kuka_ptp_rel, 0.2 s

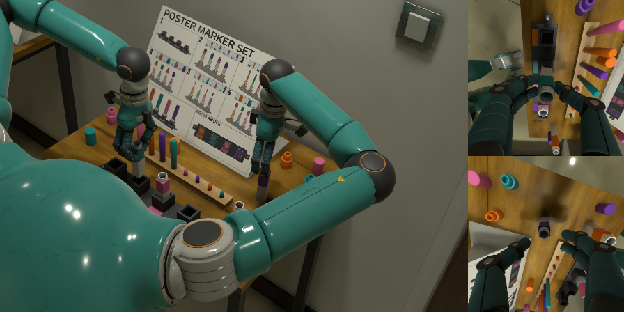R joints 113 62 -69 100 96 -94 -126, 529 -148 129, 1 0 -100, -99 -17 -1, 49, tips 0 -34 146, 12 32 146, -12 32 146. L joints 140 67 -99 126 -72 73 74, 400 116 131, 0 0 -100, 99 -17 0, 19, tips 0 19 145, 12 -17 146, -12 -17 146. Torso joints 355. Base. Camera -436 -502 1069, 67 30 -67, 47 -88 7

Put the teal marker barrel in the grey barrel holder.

R: PTP_REL {A1 -0.01, A2 0.05, A3 -0.15, A4 -0.01, A5 0.02, A6 0.15, A7 -0.08}
R: GRIP(49.0)
L: PTP_REL {A1 0.02, A2 -1.19, A3 -0.39, A4 0.57, A5 -0.52, A6 -1.15, A7 1.66}
L: GRIP(4.1)
